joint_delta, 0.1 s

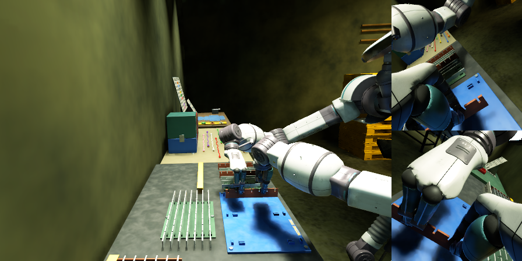R joints 78 22 -53 87 82 -76 -40, 728 70 87, 0 7 -100, 0 100 7, 0, tips 21 50 152, 25 67 154, 8 55 79. L joints 81 47 -64 107 96 -64 -41, 629 71 87, 0 -8 -100, 0 100 -8, 0, tips 22 -50 152, 25 -67 154, 9 -55 79. Torso joints 479. Base. Camera 869 1078 558, 3 -98 -20, -100 -3 -4

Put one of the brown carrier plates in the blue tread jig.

R512452482479475513525500t505535483i507467482m500500500 L488549519495542485443500t504465483i507534481m500500500 B500500500
